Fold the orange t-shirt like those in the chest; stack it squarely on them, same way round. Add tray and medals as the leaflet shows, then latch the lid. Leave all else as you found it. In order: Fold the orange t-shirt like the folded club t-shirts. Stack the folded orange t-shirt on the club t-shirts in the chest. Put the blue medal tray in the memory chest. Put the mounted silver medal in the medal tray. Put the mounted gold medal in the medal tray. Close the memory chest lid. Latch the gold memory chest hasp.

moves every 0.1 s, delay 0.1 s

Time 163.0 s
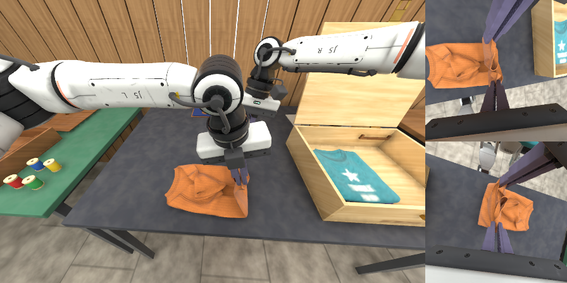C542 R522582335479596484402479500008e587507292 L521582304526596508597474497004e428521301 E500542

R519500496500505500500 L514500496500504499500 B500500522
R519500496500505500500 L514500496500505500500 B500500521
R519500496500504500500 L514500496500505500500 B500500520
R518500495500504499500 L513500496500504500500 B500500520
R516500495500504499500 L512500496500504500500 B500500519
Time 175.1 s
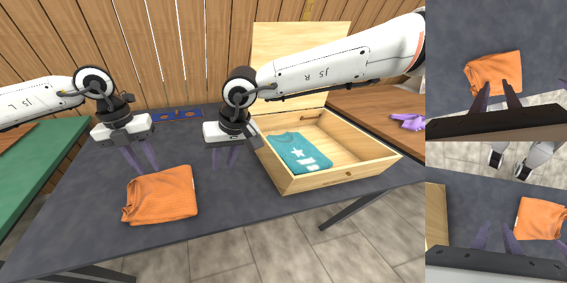C542 R508592321492599511402494479035e580500291 L452592321513599491597489521036e383533278 E500542

R488511465506501498500 L520512531494501504500
R485512468506500498500 L522513529494501504500
R480515475505500499500 L526516525495501504500
R475518482504500500500 L530519519496501503500
R471522487502500500500 L530523514498500502500
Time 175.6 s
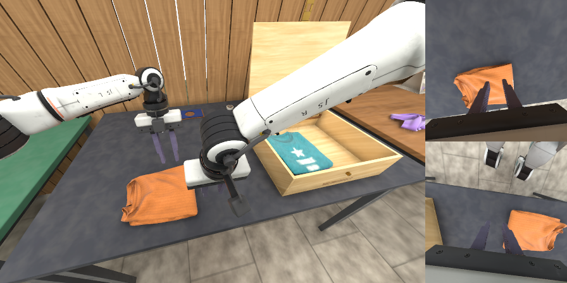C542 R499599304495597522402499479035e568492288 L465599336506597477598499521036e407535295 E500542

R470524491e459510505 L529524510
R475520494500500500500e467510503 L523521507
R482514496 L516515504
R490507498 L509508502
hold
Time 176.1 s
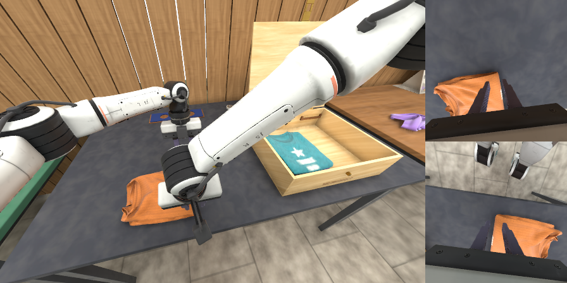C542 R487610300495597524402500479035e548496290 L477610340504597476598501521036e422540301 E500542

hold
hold
R500502500 L500502500
R500505500 L499505501
R500507500 L499508501
